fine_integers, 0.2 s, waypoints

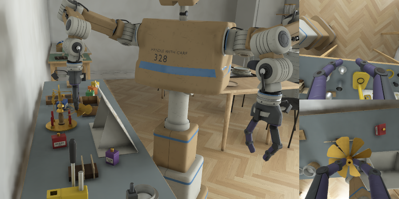R 406 -288 286, 0 0 -100, -79 -61 0, 10, tips 0 -13 145, 0 14 146. L 445 406 286, 0 0 -100, 61 79 0, 32, tips 0 25 146, 0 -24 147. Base. Camera 1196 420 653, -86 -41 -31, -45 89 3
40606,-28815,28567,28204,-13826,19,1040,0,-1295,14547,0,1405,14600,44466,40623,28614,10063,29751,-18,3163,0,2466,14605,0,-2357,14671,0,0,0

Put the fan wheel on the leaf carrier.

40454,-28962,28621,28242,-13859,-25,0,0,458,13623,0,-1368,13210,44349,40498,28756,10063,29750,-6,3201,0,2497,14601,0,-2368,14665,-3919,-3443,-489
